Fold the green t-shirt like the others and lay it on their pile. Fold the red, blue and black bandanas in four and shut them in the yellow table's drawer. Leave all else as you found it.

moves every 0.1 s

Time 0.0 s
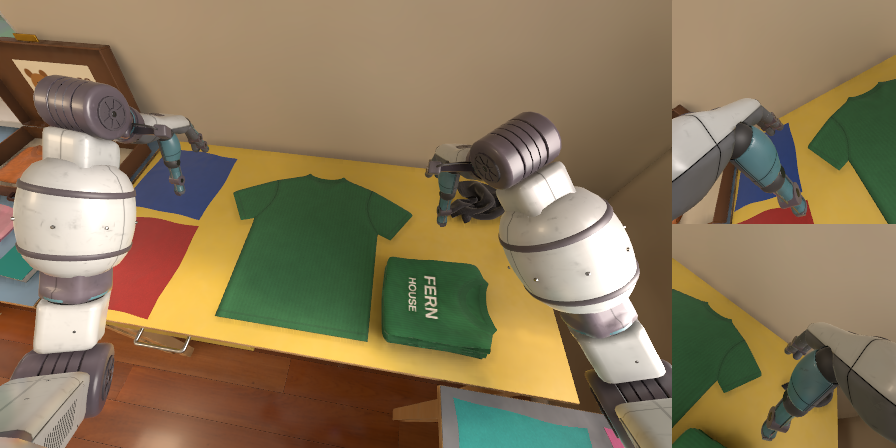C555 R560626355500600499505500600119t521486652i530630654m506630655e620631253 L415621372500600499494499400119t521514652i530370654m506370654e390636261 E503555

hold
E492501
E470503
E438506
E404510
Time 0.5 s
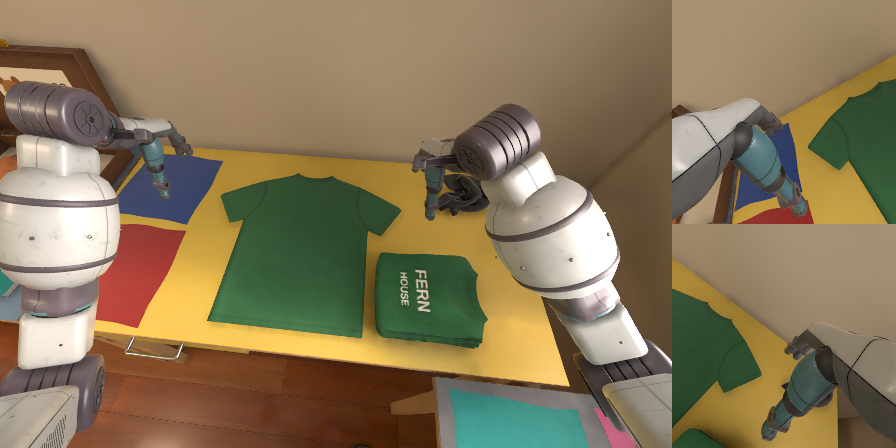C556 R548625359500600500496500600119t521486652i530630654m506630655e618631264 L403621364500600499503499400119t521514652i530370654m506370654e388636251 E498555

E374513
E354516
E345516
E348516
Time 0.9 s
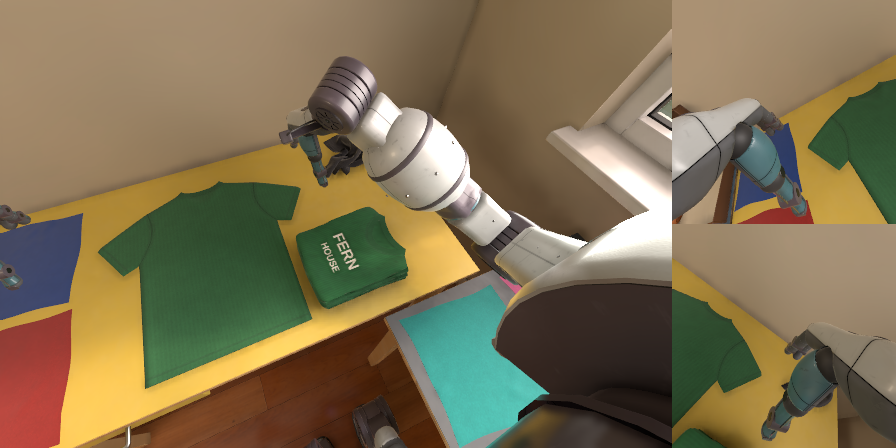C559 R474624365500600500445500583119t521486652i530630654m506630655e583630320 L347620294500600500554499416119t521514652i530370654m506370654e394635189 E467559

E364514
E391512
E427508
hold
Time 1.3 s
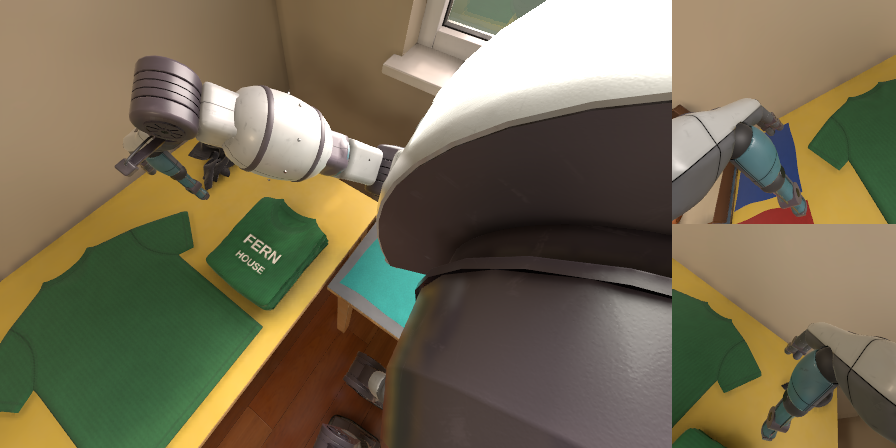C562 R413623336500600500412500547119t521486652i530630654m506630655e531629349 L336619213500600500588499453119t521514652i530370654m506370654e427634143 E438562

hold
hold
hold
hold
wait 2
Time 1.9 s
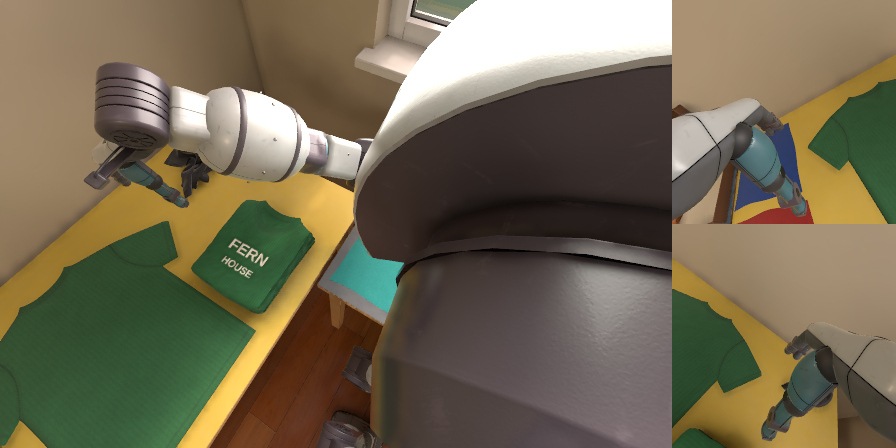C562 R407623331500600500409500541119t521486652i530630654m506630655e524629350 L337619203500600500591499458119t521514652i530370654m506370654e432634139 E435562

E506499
E522498
E547497
E576496
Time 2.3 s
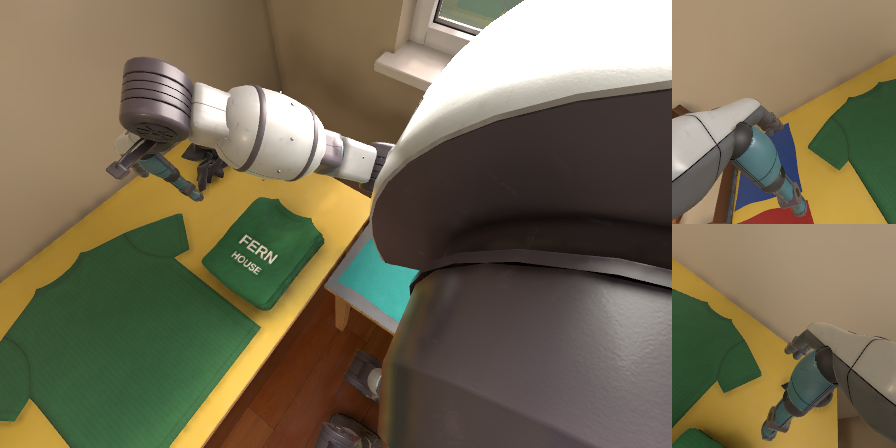C562 R418623340500600500414500550119t521486652i530630654m506630655e536629347 L335619220500600500586499449119t521514652i530370654m506370654e423634146 E441562

E605494
E630493
E651491
E668490
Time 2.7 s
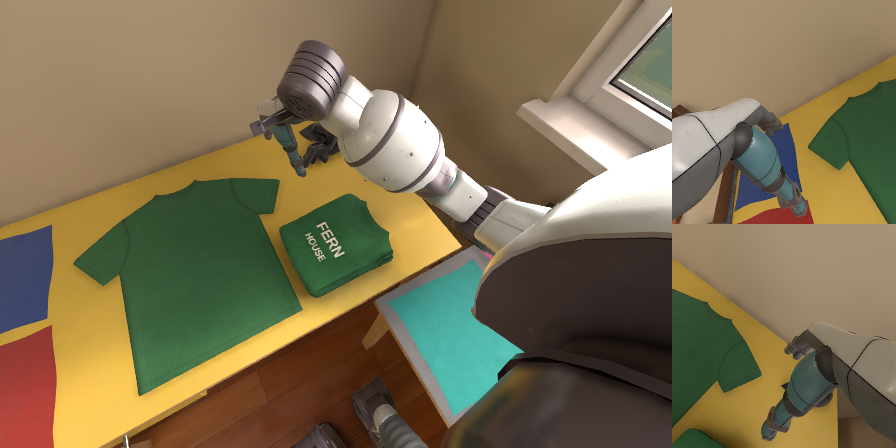C560 R483624367500600500450500587119t521486652i530630654m506630655e589630315 L352620304500600499549499413119t521514652i530370654m506370654e391635197 E471560

E678489
E683489
E681490
E673490
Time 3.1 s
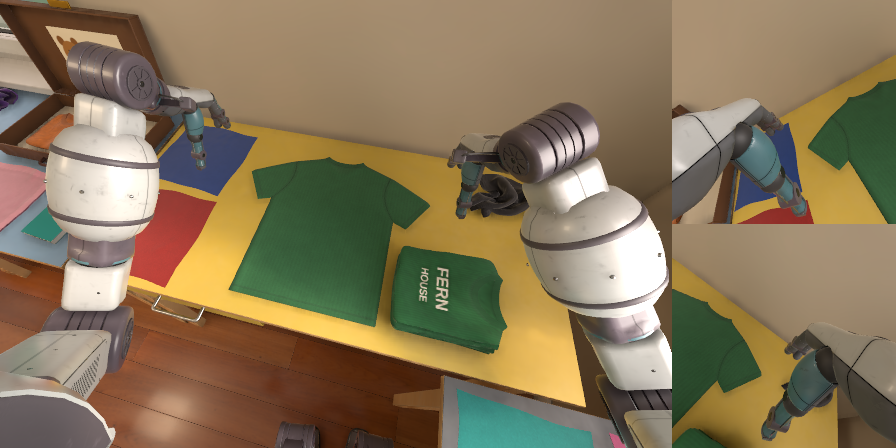C558 R581625343500600500522500597119t521486652i530630654m506630655e623630233 L441621386500600499477499403119t521514652i530370654m506370654e397636280 E514557

E659491
E640492
E616493
E588495
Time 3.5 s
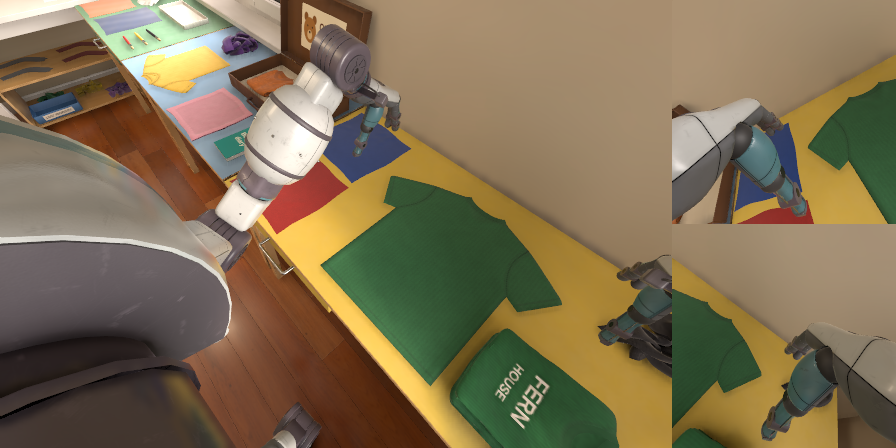C556 R629625282500600500572500570119t521486652i530630654m506630655e605631166 L536621394500600500428499431119t521514652i530370654m506370654e441636329 E546555

E557497
hold
hold
hold
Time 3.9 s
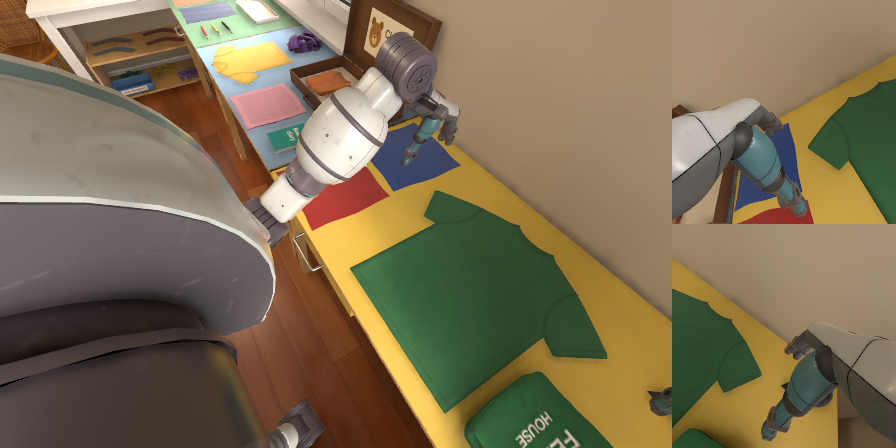C555 R635626263500600500581500558119t521486652i530630654m506630655e594631152 L559621387500600500418499442119t521514652i530370654m506370654e456636336 E555555

hold
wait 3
E491499
E468496
E434491
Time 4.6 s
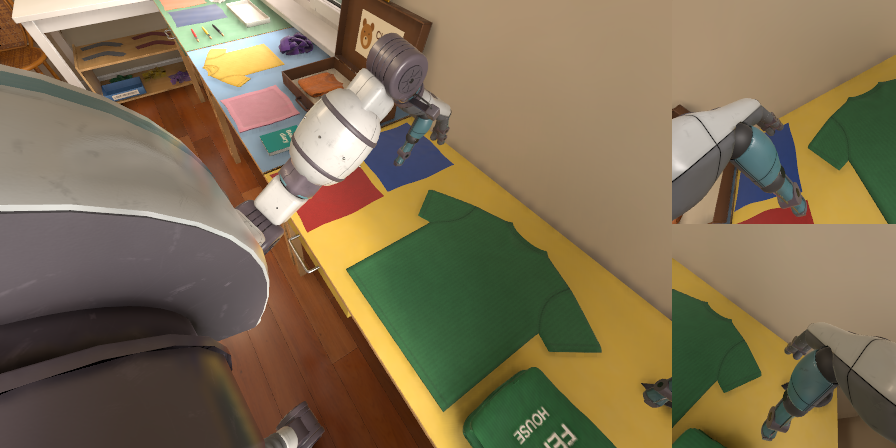C555 R633626270500600500578500563119t521486652i530630654m506630655e598631157 L550621390500600500422499438119t521514652i530370654m506370654e450636334 E552555

E399487
E372483
E358482
E360482
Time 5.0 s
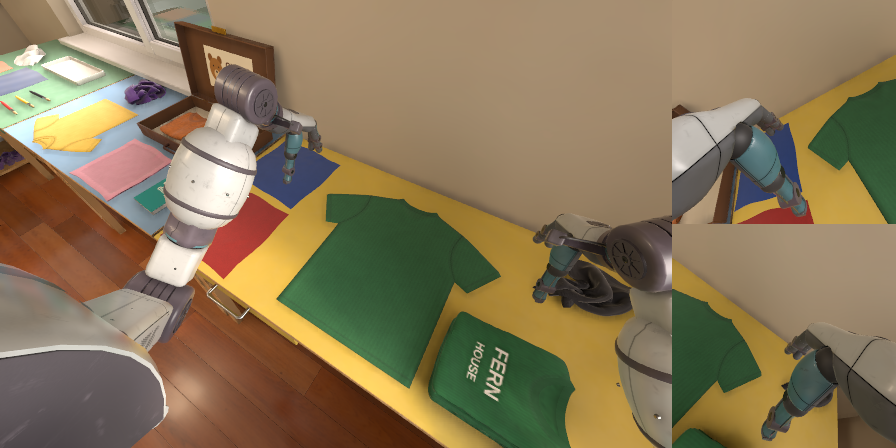C551 R598627328500600499538500593119t521486652i530630654m506630655e622633212 L467623393500600500461499408119t521514652i530370654m506370654e407638295 E523551

E377484
E408488
E445493
hold
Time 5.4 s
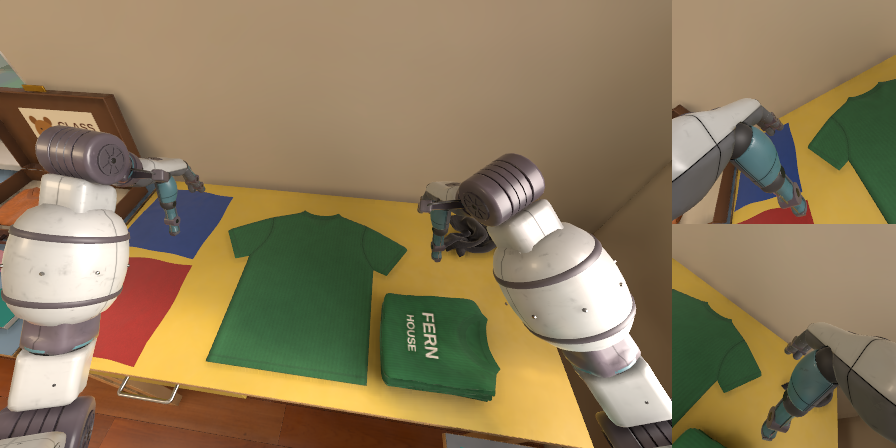C548 R555628356500600500501500600119t521486652i530630654m506630655e619634257 L409624368500600499498499400119t521514652i530370654m506370654e389639255 E501548

hold
hold
hold
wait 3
B497504499
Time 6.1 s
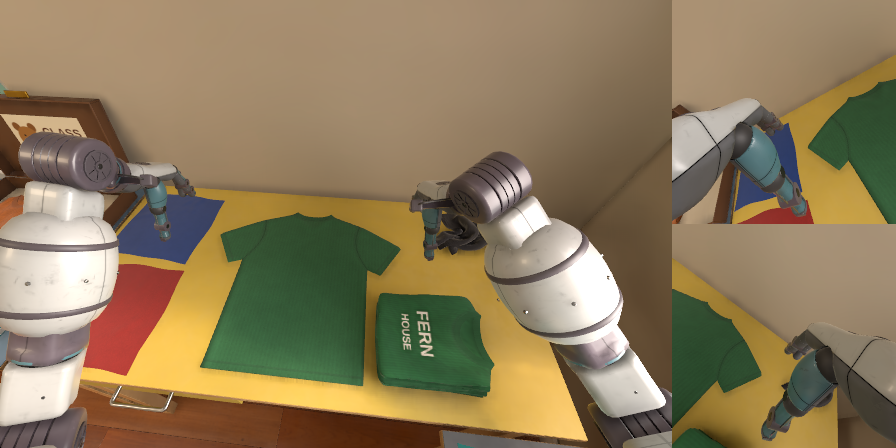C548 R552628357500600500499500600119t521486652i530630654m506630655e619634259 L407624366500600499500499400119t521514652i530370654m506370654e389639253 E500548

B492510497
B487518494
B482524492
B478529491
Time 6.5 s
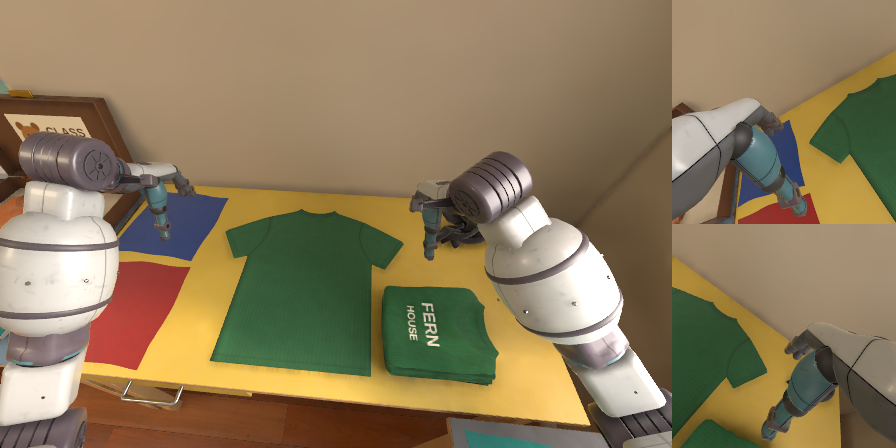C548 R552628357500600499499501600119t521486652i530630654m506630655e620634261 L407624366500600499500499400119t521514652i530370654m506370654e390639254 E500548

B475533490
B473536489
B472538488
B471538487
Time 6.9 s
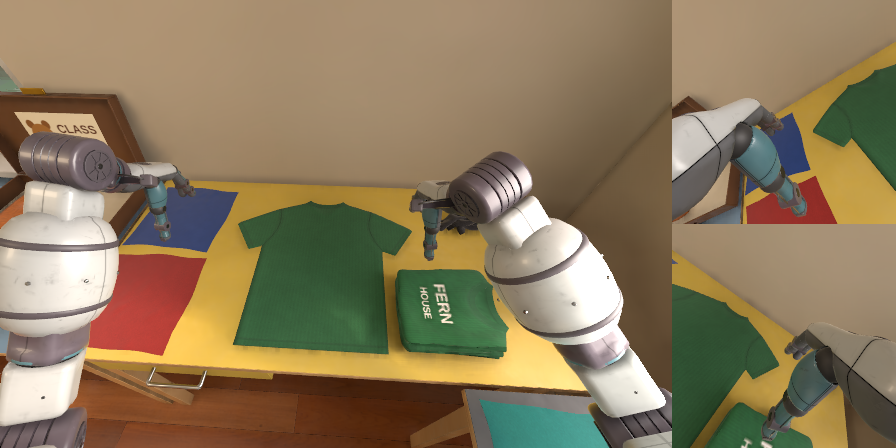C548 R552628357500600500499500600119t521486652i530630654m506630655e620634261 L407624366500600499500499400119t521514652i530370654m506370654e390639254 E500548

B472537488
B474535489
B476532490
B480527491
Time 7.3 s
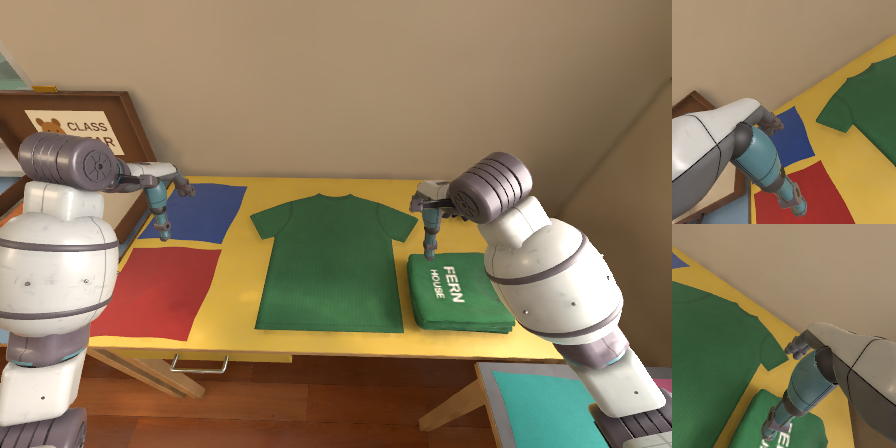C548 R552628357500600500499500600119t521486652i530630654m506630655e620634261 L407624366500600500500500400119t521514652i530370654m506370654e390639254 E500548

B484522493
B488516495
B493509497
hold
